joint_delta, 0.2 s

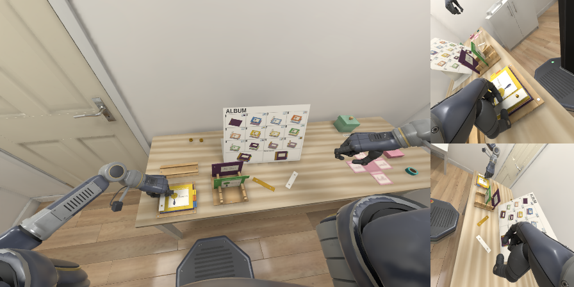R joints 101 89 -86 76 124 -90 -85, 324 -509 240, 0 -1 -100, 49 87 0, 13, tips 17 27 107, 18 67 108, 6 43 74, -10 40 66, -21 39 60. L joints 74 61 -109 96 95 -62 -74, 362 190 34, 0 0 -100, 4 100 0, 9, tips 18 -30 107, 18 -62 108, 6 -45 63, -10 -42 56, -22 -41 52. Torso joints 620. Base. Camera 108 -11 676, 63 -8 -77, -13 -99 0

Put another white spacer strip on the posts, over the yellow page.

R500500500500500500500499t500500500i500500500m500500500r500500500l500500500 L501487492485493506487491t500489494i502512493m500500500r500500500l500500500 B500500500
